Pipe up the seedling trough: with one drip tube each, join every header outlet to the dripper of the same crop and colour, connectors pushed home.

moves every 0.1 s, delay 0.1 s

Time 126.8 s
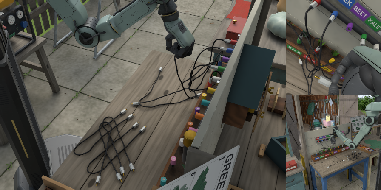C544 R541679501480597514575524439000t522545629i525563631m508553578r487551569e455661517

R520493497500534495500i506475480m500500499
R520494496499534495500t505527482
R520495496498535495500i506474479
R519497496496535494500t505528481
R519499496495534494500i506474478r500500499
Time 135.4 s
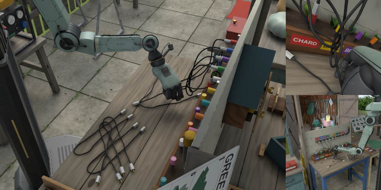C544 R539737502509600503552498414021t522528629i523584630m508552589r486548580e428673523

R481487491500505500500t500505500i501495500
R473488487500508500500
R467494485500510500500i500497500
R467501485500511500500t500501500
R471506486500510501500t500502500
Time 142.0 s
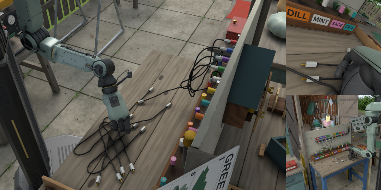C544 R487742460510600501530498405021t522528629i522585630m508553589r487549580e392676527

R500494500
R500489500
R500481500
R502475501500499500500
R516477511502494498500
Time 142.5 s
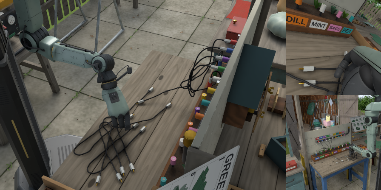C544 R487733461510600501531498405021t522529629i522584630m508553589r487549580e392676527

R533484523503489497500
R546492532504485496500
R553498537505482494500
R555501540505482494500
R554501542504482493500
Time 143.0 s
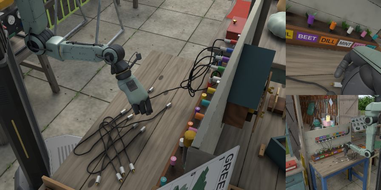C544 R512729479516598511556501417021t522529629i522584630m508553589r487549580e401677522

R549503539503484493500
R542506534503487494500
R528514522503491496500
R512521510502496497500
R502517502
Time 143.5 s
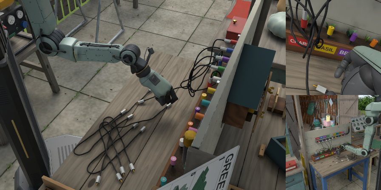C544 R531735494521596519572498431021t523529629i522584630m508553589r487549580e411676520

R499507500
hold
hold
R502509498i500499500
R503517496t500504500i501496500
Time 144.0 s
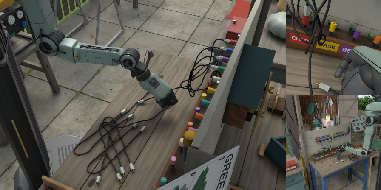C544 R531738494521596520572498431021t523529629i522584630m508553589r487549580e411676520

R503518497i501495500
R502516498t500504500i501495500
R501513499i500495500
R500510500t499502499i500495500
R500506500t499502499i500495500
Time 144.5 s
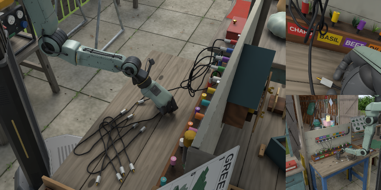C544 R532747492522596520572498430012t523534629i523576630m508553589r487549580e413676519

Rt500503500i501495500
Rt500503500i501495500
Rt500504500i501495500
Ri500495500
Rt500503500i500495500
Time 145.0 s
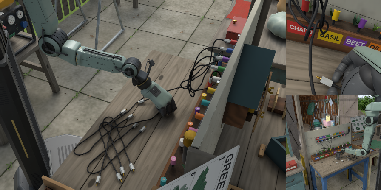C544 R532747492522596520572498430004t522538628i525569631m508553589r487549580e414676519

Rt500503500i500495500
Rt500504500i501495500
Rt500503499i501497498
Rm500500499r500500498
Rt500505498i500496498m500500498
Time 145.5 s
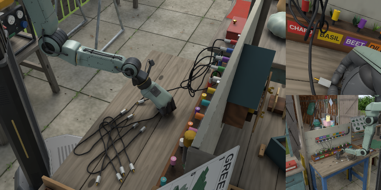C544 R532747492522596520572498430000t522541628i525564630m508553589r487549579e413676519

R500500500i500495498m500500497r500500497
R500497500t501506498m500500497
R500494500i501494498r500500498
R500489500t501507497i501494497m500500498
R500487500i501493497r500500499
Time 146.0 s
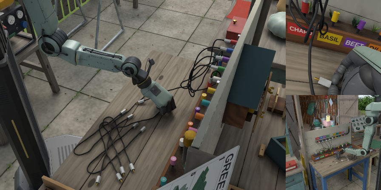C544 R532744492522596520572498430000t522542628i525563630m508553585r487549576e413676519

R500491500t501508496
Rt501509496i502492496r500501499
Rt501510496m500500499
Ri501491495r500500499
Rt501508497i500493496
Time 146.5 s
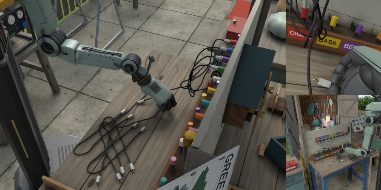C544 R532742492522596520572498430000t522543628i525562631m508553584r487549575e412676520

R500496500
R501485500499499500500
R502477499495497500500t501507497i501494496m500500499r500500499
R504476497488491499500t501504499i501496498
R507479495481486499500m500499500r500501500
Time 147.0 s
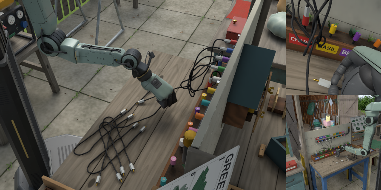C544 R533734491521597512576491436000t522543629i525563631m508553583r487549574e411676520

R509483493477483499500t501505498r500500501
R511486492474482500500m500500501
R512488491473482501500m500500501
R514489489472482502500r500500501
R515489488472483503500m500500501
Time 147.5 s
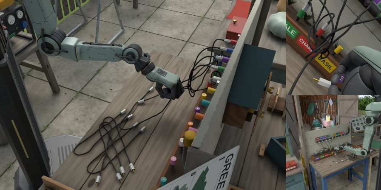C544 R540726485523593471592470476000t522543629i526563631m508552584r487549575e413676520

R516487488472483503500r500500501
R517485489472483503500m500500501
R520483490472483503500r500500501
R523480492472483502500
R525478494472484500500
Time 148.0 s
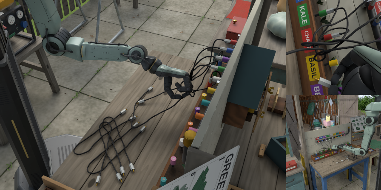C544 R551716477534568435594475523000t522543629i526563631m508552585r487549576e419675519

R528474497472484498500
R531472502472483495500
R534469509473483493500
R531474511477486492500
R522489507486492494500
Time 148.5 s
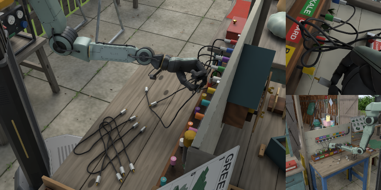C544 R569699479560526424580489559000t522543629i526563631m508552585r487549576e427673518

R513504503494497498500
R507508502499499500500
R504508502
R502504502500500500500
hold
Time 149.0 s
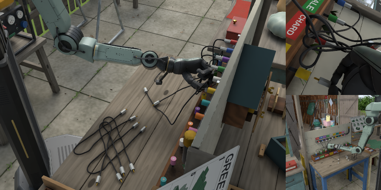C544 R573701480563521425577490563000t522543629i526563631m508552585r487549576e431672517

hold
R496502499
R494503498499500500500
hold
hold
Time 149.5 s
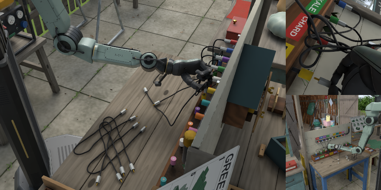C544 R572702479564520426576490564000t522543629i526563631m508552585r487549576e430673517

hold
hold
R499500500
R499501500
R499502500
R499502499
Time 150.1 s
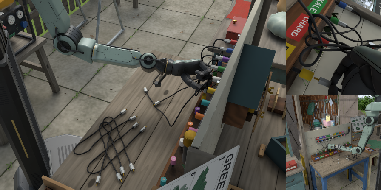C544 R572703480564520426576490564000t522543629i526563631m508552585r487549576e430673517

R499503499
R499504500
R499504500
R498504500500501500500
R497505500
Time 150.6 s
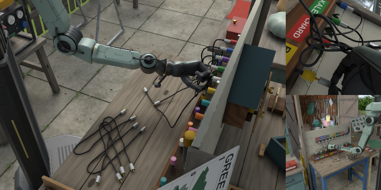C544 R572704480565521427576490564000t522543629i525563631m508552585r487549576e430672517

R497507501
R497508500e499500501
R497509500e500495501
R498509499
R498513500
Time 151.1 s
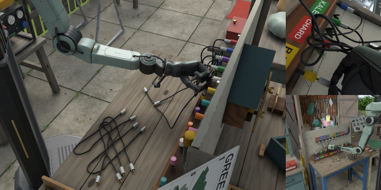C544 R571705479564521426577490564000t522543629i525563631m508552585r487549576e429672517

R497515501
R497517501
R498520502
Rt501504498i501494496
Rt501504498i501492496
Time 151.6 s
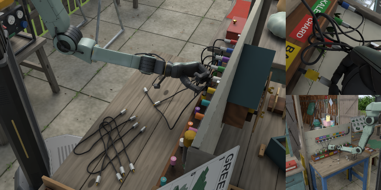C544 R571705479563519425577489563000t522545628i525564632m508552585r487549576e430672517

Rt501505498i502492495r500500499
R497518503i502491495
Rt501506497i502490494m500500499
Ri502489494
Rt502507496r500500499
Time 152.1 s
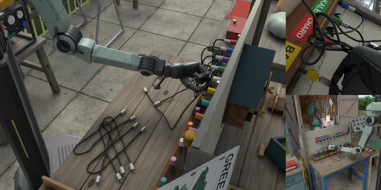C544 R571705479564519426577489563000t521545628i525565632m509552584r487549575e430672517

Ri503488493
hold
R497516504t501508496i501486491m500500499
R494518505
R494516505t502510495
Rt503511495i498487491r500501499
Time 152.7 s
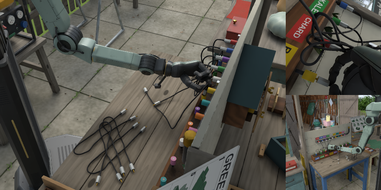C544 R571704480564519426576488564000t520545628i529564633m509552583r487549574e430672517

R496515503i498486490m500500499
R496515502
R497515502t504513493i502485490
R497517502
R498516502t504514492m500501499r500500499
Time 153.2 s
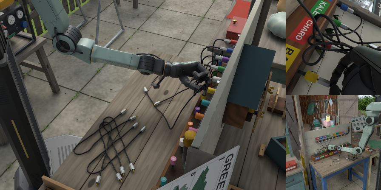C544 R570706480564520426577489563000t520545629i526563632m509552582r487550573e429673517

Rt505515492i503484489
hold
Rt505516491i503483488
hold
Ri504482487m499500499r500500499
R498511502t505513492i503485489m499500500r499500500
R499504501500500501500t504502498i500500496m500499503r500499503
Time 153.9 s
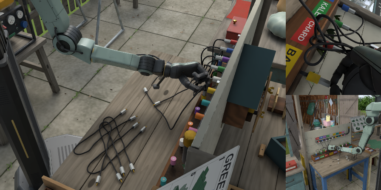C544 R571706480564520426577489563000t519545628i525563632m508553581r487550572e430672517

R500500501t503486501i498518499m500500503r500499506
R500498501t503481500i497524499m500498505r500499507
R495497506499500499500t501481500i497525500m500499505r500500506
R487500516499499499500t500489500i498517499m500500507r500500504
R483502519499498500500t500496500i499510499m500501503r500500503
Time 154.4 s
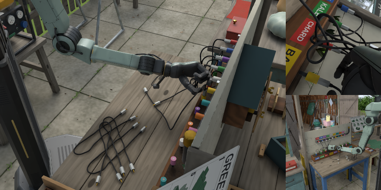C544 R569706482565520427576489564024t522526628i522589630m508551588r487548580e426674518

R486500516500498500500
R489499513500498500500i500501500
R490499512500498500500i500498500r500500499
R490498512500497500500i500496501
R489499512i500496501
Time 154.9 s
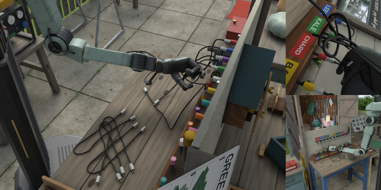C544 R562706490569520430572488568030t522524628i521594629m508552590r487548581e417675520

R489499512500498500500i500496501r500500499
R482495518501495501500i500497500
R469488528501491503500i500497500r500500499
R459486534501488506500
R456486531501485509500
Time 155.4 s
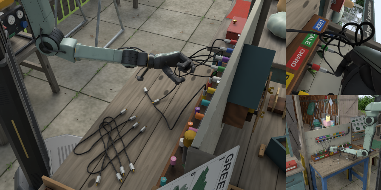C544 R551703501576524439564490576027t522524628i522588630m508552590r487548580e401677522

R457488526501484512500
R462493513500486514500
R467498497499489516500
R470502489499490517500
R472506489500491518500
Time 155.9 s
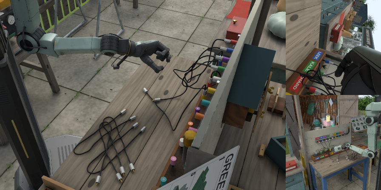C544 R529700509580545459544504590026t522524628i522587630m508552590r487548580e389676526

R473509490500491520500
R481515489501491522500
R494525488503490524500
R505530487504489525500
R512529486505491524500
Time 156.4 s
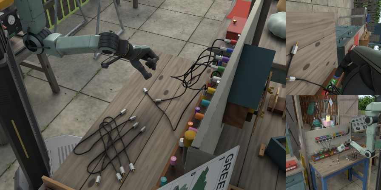C544 R518710505562574475522515596026t522524628i522587630m508552590r487548580e405677521

R515527487506493522500
R515524489506495519500
R514520491505496517500
R513517492505496516500
R511514493506496515500
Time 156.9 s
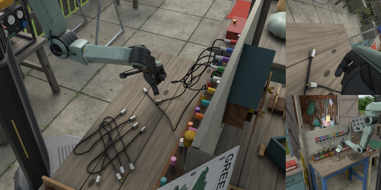C544 R524725499532594489505509599026t522524628i522587630m508552590r487548580e433670508

R509511494506497515500
R507510495505498514500
R505510496505498512500
R503512498504498508500
R501515499502499504500
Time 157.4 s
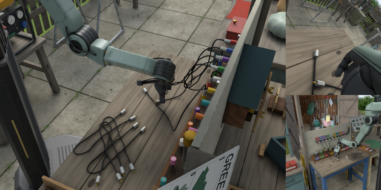C544 R527732497508600501499499600026t522524628i522587630m508552590r487548580e452660499

R499514500500500502500
hold
hold
hold
hold
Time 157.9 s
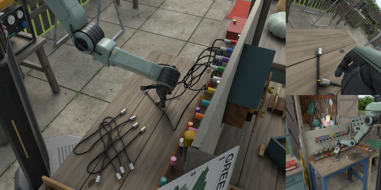C544 R527736497505600502498498600026t522524628i522587630m508552590r487548580e454658499

R501506505500494499500t500503500i500497500
R503512511500488499500t500505500i500495500
R504513512500487499500
R503512511500488499500t500504500i500495500
R502511508500491499500i500495500
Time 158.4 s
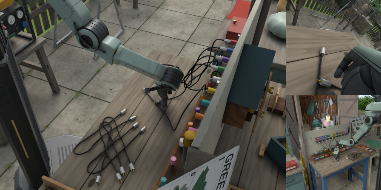C544 R528741501506600503482498598020t522529628i523583630m508552590r487548580e462653499

R501510505500495499500t500502500i500495500
R500509503t500502500i500495500
R500509501501499500500t500503500i500495500
R501505500t500504500i500495500
R500502500500500500500t500504500i501495500
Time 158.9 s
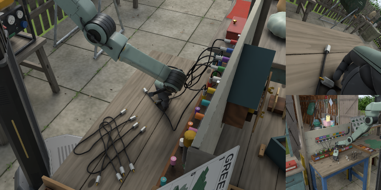C544 R529747503506600504475498597012t522533629i524575631m508552590r487548580e468647498

Rt500504500i501495500
Rt500503500i500495500
Rt500503500i500495500
Rt500503500i500495500
Rt500503500i501496500
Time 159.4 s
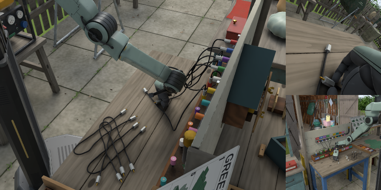C544 R529747503506600504475498597003t522538629i525568630m508552590r487548580e468648498

Rt500500499i500501500
Rt501511495i502491495m500500498r500500498
Rt503521488i504482488m500499496r500500496
Rt504529483i505475482
R501499500i505475482m500500496r500500496
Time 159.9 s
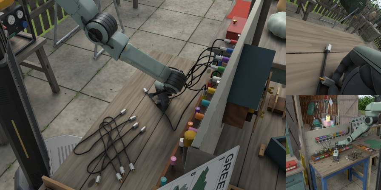C544 R529747503506600504475498597000t522543626i525563629m508552587r487548577e468648498

R500497500t504525486i505477484m500500496r500500497
R500494500m500500496r500500497
R500489500t504525485i505476483m500500496r500501497
R499486500t505526484i506475482m500500496r500501497
R499491500t504524485i505477483m500500496r500501497
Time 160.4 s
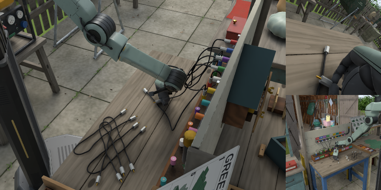C544 R529743503506600504475498597000t522545628i525562630m508552581r487549572e464652499

Rt504523487i505478485m500501497
Rt504521488i505480486m500502499r500501498
Rt503518490i504483488r500501500
Rt503516492i504485490m500500502
R500499500t503513494i503487492m500500503r500500502
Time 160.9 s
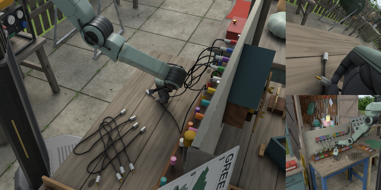C544 R529742503506600504475498597000t522545629i525562631m508553578r487550569e463652499

R500498500t502511495i502490494r500499502
R501491500t502508496i502492495m500500503r500499503
R502484499500500498500t501505498i501495497m500499503r500499503
R504481497502501492500i500494496m500499504r500500503
R505481494504501485500t501506497
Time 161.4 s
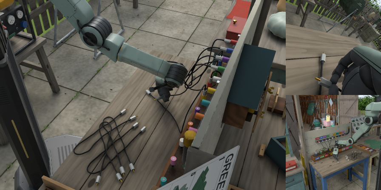C544 R530737503509599504475498597000t521544629i526563632m508552582r487549573e458656500

R508481490505502478500i501493496
R510481488505502472500t502505498i501494497r500500501
R511479487505503468500
R513474486505505466500t502506497i501493496
R514471483505507465500t502505497i501494496m500500501
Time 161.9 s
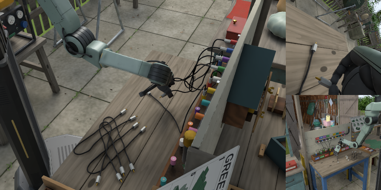C544 R537725497555583511479501598000t521544629i526562632m508552585r487549575e438667502

R515469480504508465500
R514469475503511466500
R513470470503515467500
R512473466503519469500
R512476463503521471500
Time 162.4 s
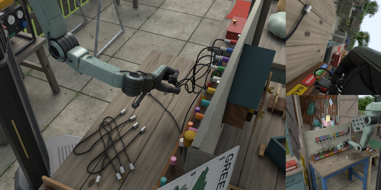C544 R547706483594534498502501600000t522543629i526562631m508552585r487549575e424672505

R514481464503522474500
R518487466503521479500
R521492470502519483500
R525500481499515487500
R527509493496509491500
